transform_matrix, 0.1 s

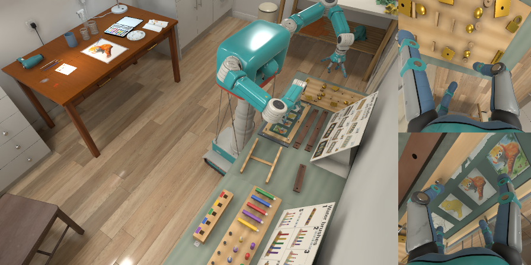R 325 -21 55, -1 -2 -100, -99 -15 1, 93, tips 0 -54 124, 77 0 122, 0 52 124, -77 0 122. L 359 391 160, 0 0 -100, -29 -96 0, 45, tips 0 29 123, 96 0 109, 0 -29 123, -96 0 108. Base. Camera 738 -1179 1246, -46 44 -77, 73 69 -4
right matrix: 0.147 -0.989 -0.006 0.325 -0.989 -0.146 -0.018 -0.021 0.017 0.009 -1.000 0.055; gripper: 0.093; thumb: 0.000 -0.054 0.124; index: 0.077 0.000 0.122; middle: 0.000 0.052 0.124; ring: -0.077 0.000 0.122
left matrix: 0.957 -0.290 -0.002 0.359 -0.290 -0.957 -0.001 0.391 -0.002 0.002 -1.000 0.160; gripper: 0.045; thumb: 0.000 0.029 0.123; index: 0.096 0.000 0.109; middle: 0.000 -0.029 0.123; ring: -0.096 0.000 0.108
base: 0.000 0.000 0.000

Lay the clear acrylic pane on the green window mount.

right matrix: 0.151 -0.989 -0.004 0.324 -0.988 -0.151 -0.015 -0.023 0.014 0.006 -1.000 0.053; gripper: 0.078; thumb: 0.000 -0.045 0.123; index: 0.076 0.000 0.122; middle: 0.000 0.038 0.123
left matrix: 0.957 -0.290 -0.002 0.359 -0.290 -0.957 -0.001 0.391 -0.001 0.001 -1.000 0.160; index: 0.097 0.000 0.109; ring: -0.096 0.000 0.109
